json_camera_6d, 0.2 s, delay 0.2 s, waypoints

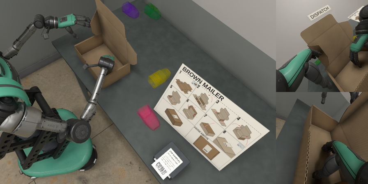R -184 -129 1164, -1 47 88, -18 -87 46, 85, tips 16 -6 124, 20 96 125, 5 93 124, -13 97 122, -28 97 106. L -298 -332 1108, 59 28 76, -79 43 45, 96, tips 15 12 123, 21 -106 124, 4 -107 125, -13 -107 122, -28 -104 102. Base. Camera 1794, 2 -49 -87
{"right": {"position": [-0.184, -0.129, 1.164], "rotation": [-0.983, 0.153, -0.097, -0.180, -0.868, 0.463], "gripper": 0.085, "thumb": [0.016, -0.006, 0.124], "index": [0.020, 0.096, 0.125], "middle": [0.005, 0.093, 0.124], "ring": [-0.013, 0.097, 0.122], "little": [-0.028, 0.097, 0.106]}, "left": {"position": [-0.298, -0.332, 1.108], "rotation": [0.199, 0.860, -0.470, -0.785, 0.426, 0.449], "gripper": 0.096, "thumb": [0.015, 0.012, 0.123], "index": [0.021, -0.106, 0.124], "middle": [0.004, -0.107, 0.125], "ring": [-0.013, -0.107, 0.122], "little": [-0.028, -0.104, 0.102]}, "base": [0.000, 0.000, 0.000]}

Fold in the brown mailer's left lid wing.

{"right": {"position": [-0.183, -0.121, 1.175], "rotation": [-0.982, 0.154, -0.109, -0.187, -0.862, 0.471], "gripper": 0.083, "thumb": [0.015, -0.002, 0.125], "index": [0.021, 0.096, 0.125], "middle": [0.004, 0.097, 0.125], "ring": [-0.012, 0.097, 0.122], "little": [-0.028, 0.098, 0.105]}, "left": {"position": [-0.243, -0.318, 1.097], "rotation": [0.436, 0.796, -0.421, -0.754, 0.578, 0.312], "gripper": 0.096, "thumb": [0.015, 0.012, 0.123], "index": [0.023, -0.107, 0.124], "middle": [0.004, -0.107, 0.125], "ring": [-0.013, -0.107, 0.122], "little": [-0.028, -0.104, 0.102]}, "base": [0.000, 0.000, 0.000]}
